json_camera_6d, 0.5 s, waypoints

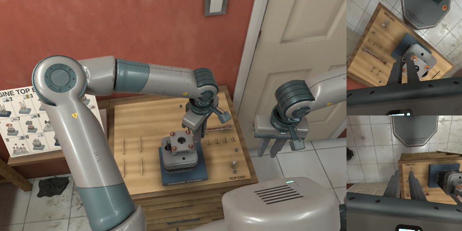R 288 114 809, 4 58 81, -100 -5 8, 27. L 88 72 891, 5 58 81, -60 66 -44, 12. Base. Camera 1017, -4 -59 -81
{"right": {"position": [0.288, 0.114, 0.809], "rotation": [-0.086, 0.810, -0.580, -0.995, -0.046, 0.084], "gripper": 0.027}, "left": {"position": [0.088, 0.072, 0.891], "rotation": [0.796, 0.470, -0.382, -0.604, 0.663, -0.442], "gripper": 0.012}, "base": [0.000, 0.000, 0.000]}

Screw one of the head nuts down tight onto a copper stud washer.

{"right": {"position": [0.288, 0.114, 0.809], "rotation": [-0.086, 0.810, -0.579, -0.995, -0.047, 0.083], "gripper": 0.027}, "left": {"position": [0.059, 0.089, 0.883], "rotation": [0.914, 0.304, -0.267, -0.403, 0.751, -0.524], "gripper": 0.000}, "base": [0.000, 0.000, 0.000]}
